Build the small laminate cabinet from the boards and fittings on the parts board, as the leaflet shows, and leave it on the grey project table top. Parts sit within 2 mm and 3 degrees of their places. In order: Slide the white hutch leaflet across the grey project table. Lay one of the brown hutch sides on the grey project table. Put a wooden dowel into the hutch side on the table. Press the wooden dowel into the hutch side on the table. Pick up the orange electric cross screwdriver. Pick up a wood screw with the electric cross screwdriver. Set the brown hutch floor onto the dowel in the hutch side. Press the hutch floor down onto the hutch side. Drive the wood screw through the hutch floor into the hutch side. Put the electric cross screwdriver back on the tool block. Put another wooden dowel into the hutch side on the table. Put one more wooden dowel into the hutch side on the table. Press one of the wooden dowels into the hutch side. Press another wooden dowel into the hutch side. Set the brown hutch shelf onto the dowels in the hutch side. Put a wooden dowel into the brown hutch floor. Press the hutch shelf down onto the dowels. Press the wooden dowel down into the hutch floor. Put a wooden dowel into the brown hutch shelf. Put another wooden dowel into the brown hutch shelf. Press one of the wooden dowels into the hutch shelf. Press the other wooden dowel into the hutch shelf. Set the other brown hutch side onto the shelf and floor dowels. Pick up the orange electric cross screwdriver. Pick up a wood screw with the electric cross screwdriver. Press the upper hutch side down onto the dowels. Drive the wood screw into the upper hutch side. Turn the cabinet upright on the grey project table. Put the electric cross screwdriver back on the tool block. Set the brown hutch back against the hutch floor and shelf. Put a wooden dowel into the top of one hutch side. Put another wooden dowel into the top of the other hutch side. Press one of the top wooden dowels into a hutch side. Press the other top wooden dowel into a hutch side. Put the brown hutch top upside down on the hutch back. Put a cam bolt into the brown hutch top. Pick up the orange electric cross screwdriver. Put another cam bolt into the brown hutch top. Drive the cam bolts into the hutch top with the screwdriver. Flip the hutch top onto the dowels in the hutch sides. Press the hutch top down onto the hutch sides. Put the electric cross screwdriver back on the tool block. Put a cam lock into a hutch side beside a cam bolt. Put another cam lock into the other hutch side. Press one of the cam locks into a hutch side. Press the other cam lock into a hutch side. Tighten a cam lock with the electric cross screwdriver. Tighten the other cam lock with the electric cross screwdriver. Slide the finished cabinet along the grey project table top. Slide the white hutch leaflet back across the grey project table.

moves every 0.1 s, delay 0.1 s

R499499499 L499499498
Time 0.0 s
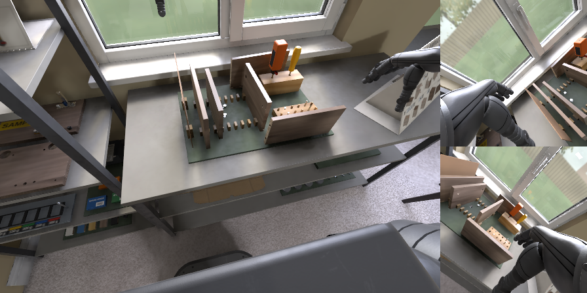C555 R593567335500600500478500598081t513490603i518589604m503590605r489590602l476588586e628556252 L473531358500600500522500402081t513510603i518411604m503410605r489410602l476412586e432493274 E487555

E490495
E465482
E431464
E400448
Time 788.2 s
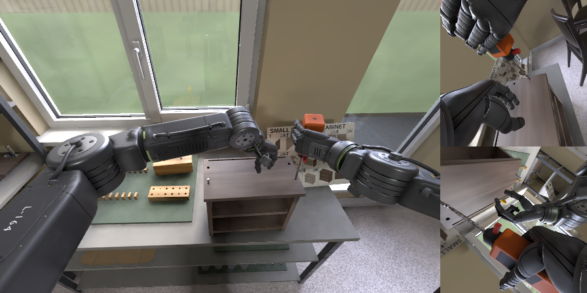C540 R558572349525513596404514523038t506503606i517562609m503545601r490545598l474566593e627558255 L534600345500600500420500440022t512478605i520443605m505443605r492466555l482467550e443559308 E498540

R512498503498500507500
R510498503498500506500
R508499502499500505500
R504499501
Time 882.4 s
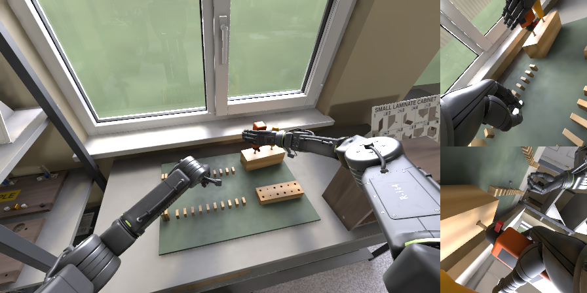C542 R539625407471528591406506468081t512489603i517588605m503589605r490590602l476590585e582570313 L488645359500600500487500401007t512471604i520453605m505450605r492465549l482466544e435606278 E488542

hold
Rl500500499
hold
Rl500499500
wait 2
Rl499502498
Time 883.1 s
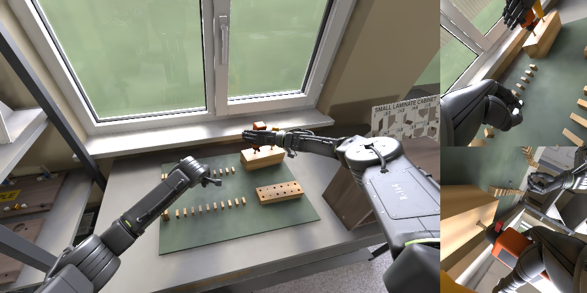C542 R539625407471528591406506468081t512489603i517588605m503589605r490590602l476588586e582570313 L488645359500600500487500401007t512471604i520453605m505450605r492465549l482466544e435606278 E488542

Rl499503498
Rl499503497
Rl499504497
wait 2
R503499489
R506499479
R508499471500500500500
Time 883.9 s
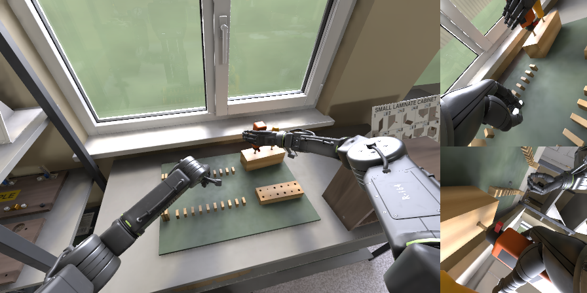C543 R540625406471529591405506468081t512489603i517588605m503589605r490590602l476589585e583570312 L488645359500600500487500401007t512471604i520453605m505450605r492465549l482466544e436605277 E488542

R508498467l500501500
R508498467l500499500 Lt501494499
R508498467l500499501
R508498468e525493483
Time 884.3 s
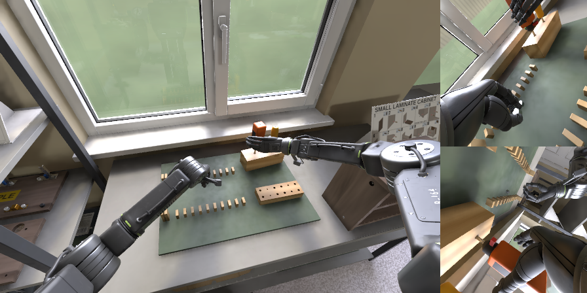C542 R543625396472528592405506469081t512489603i517588605m503589605r490590602l476588585e594566307 L487645359500600500487500401007t513472604i520453605m505450605r492465549l482466544e435606277 E488542

R508499470l500499501e522493483
R505498478
hold
R500499495
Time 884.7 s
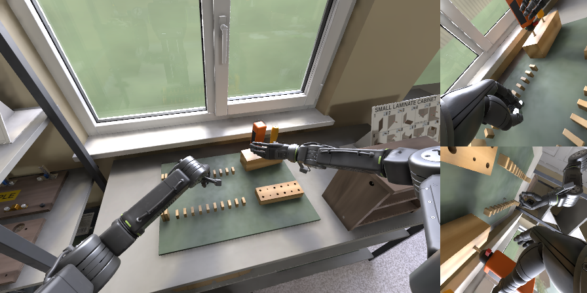C542 R545625388471528592405506468081t512489603i517588605m503589605r490590602l476587586e602564301 L487645359500600500487500401007t513471604i520453605m505450605r492465549l482466544e435606278 E488542

Rl500501500
hold
hold
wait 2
R500499499
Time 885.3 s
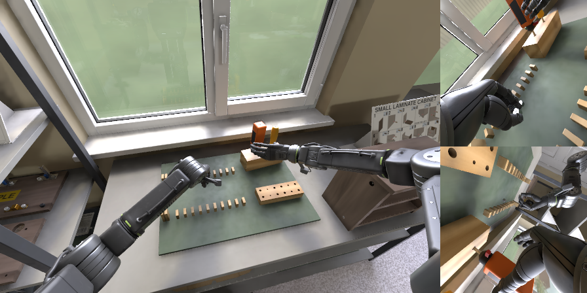C542 R546625387471529591405506468081t512489603i517588605m503589605r490590602l476587587e603564300 L487645359500600500487500401007t513471604i520453605m505450605r492465549l482466544e435606277 E488542

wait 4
Rr500499500
Ri501501500m501500500r500482501l501495502
Ri502501500r501455489l503471504
Rm502500500r502448463l506450487
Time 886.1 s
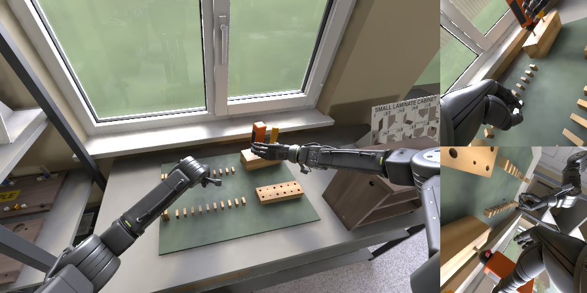C542 R546625387471529591405506468081t512489603i518588605m504589605r490577603l477582589e603564300 L487645359500600500487500401007t513471604i520453605m505450605r492465549l482466544e435606277 E488542

Rr502467455l505455464
Rr501491470l504480461
Rr500499490
Rr500500498l500500494
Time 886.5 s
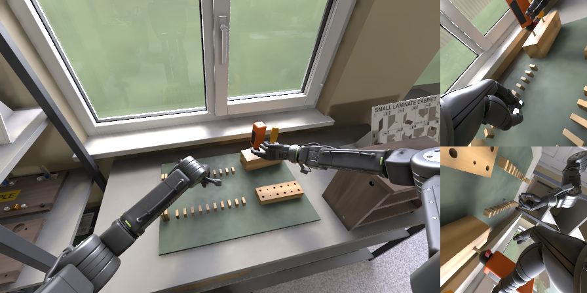C542 R546625387471529591405506468081t512489603i519589604m505589605r492534559l482532554e603564300 L487645359500600500487500401007t513471604i520453605m505450605r492465549l482466544e435606277 E488542

R498499496499500500500t500507502i501497501m500498500r500500496l500500498 L498498498500500499500
R492499479493501499500t500513501i501492501m500492500r500500497 L494491495499497493500
R484498460486503498500t500515501i500488501m500488500 L489483492498495487500e480500495
R478497445481504497500t500511500i500489500m500488500 L485477490498492482500e471497493
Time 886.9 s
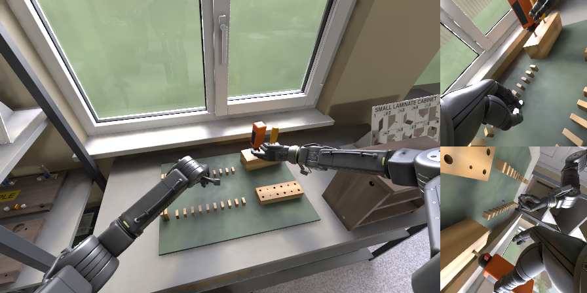C543 R545625384472532590405505468071t513499605i520582606m505584605r491534556l482533551e604564299 L487644358504600499488500401007t513471604i520453605m505450605r492465549l482466544e434606277 E488542

R475497438479504496500t500510500i500490500m500488500 L483475489497492480500e470498491
R475498437478504496500t500512500i500490500m500488500 L483475488497491480500t500493497i499503499m500504498e474501488
R475499438478504496500t500513500i500490500m500488500 L483476488496491480500t500492497m500505498r500500499
R475499440478504496500t500506500i500490500m500489500 L483476489497491479500t500491497l500499499
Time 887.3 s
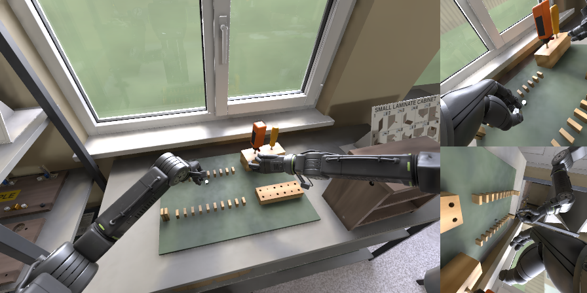C542 R537625365478554582404502473042t512513605i520568606m505568605r491534556l482533551e611558293 L482635355526597498498498400007t513471604i520453605m505450605r492465549l482466544e425606274 E488542

R473499443478504497500t500503500i500494500m500495500 L483476489497492479500r500499498
R471499452477504497500i500498500m500499500 L483476488497492479500
R468499464477504496500t501507499i500496499m500497499r500500499l500500499 L483476488497491480500
R465500481477504496500t500502500i500497500m500498500e469476533 L483477488497491480500
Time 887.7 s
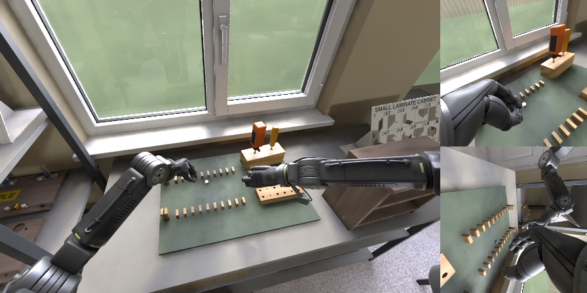C542 R529626347484573567403499478030t513518605i520561606m505561605r491534556l482533550e612554291 L478627351548588498507494400007t513471604i520453605m505450605r492464547l482465543e418608268 E488542

R463500495478504496500t500506499i500495499m500497499e457470540 L484477489497492480500
R465500507480503497500t500499500i500499500m500499500e448467541 L486480490497493482500
R468499516484503497500i500501500e451476535 L488483491497494484500
R471499522486503497500m500501500 L489485492498494487500
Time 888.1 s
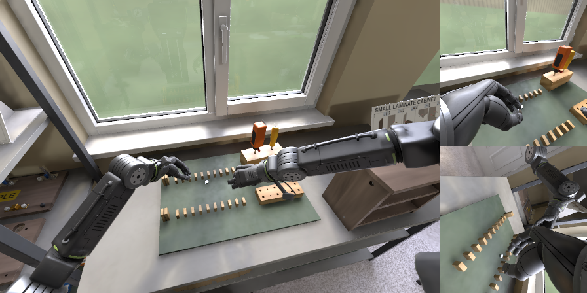C542 R518626345490588547402498481023t513522604i520557605m505558605r491534555l482533550e601545302 L473620348566575501514488402007t512471604i520453605m505450605r492464547l482465543e414610262 E488542

R468499527485504497500 L489484491498494486500
R462499533482504498500t500499500 L489481490498493484500
R457499539480504498500 L487479489497492481500
R453500543479505498500 L485477488497492480500
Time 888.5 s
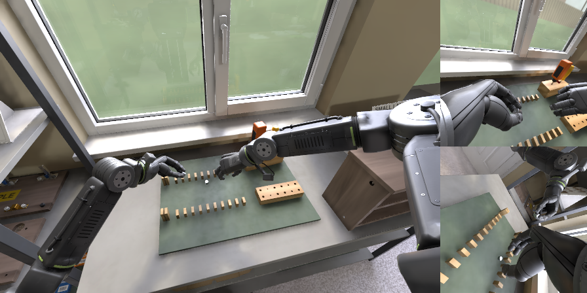C542 R507627355495595531401500486026t513520604i520558605m505559605r492534555l482533550e589547311 L470614346578563504519483403007t512471604i520453605m505450605r492464547l482465543e412611258 E488542

R455500541479505498500e433528522 L485479489497492481500
R459500536482504498500 L487482489497493483500
R468499528486503498500 L491485491498494486500
R477499520490503499500 L494488493499496489500
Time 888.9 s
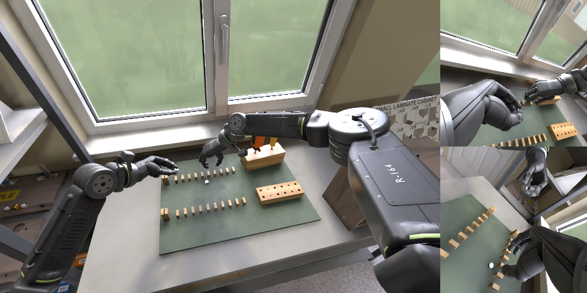C543 R493627367499600508401500490026t513520604i520558605m505559605r491534555l482533550e569557319 L466607342589545510523475406007t512471604i520453605m505450605r492464547l482465543e410613251 E488542

R486500513494503499500 L497492495
R493500507497502500500 L498495497500499496500
hold
hold
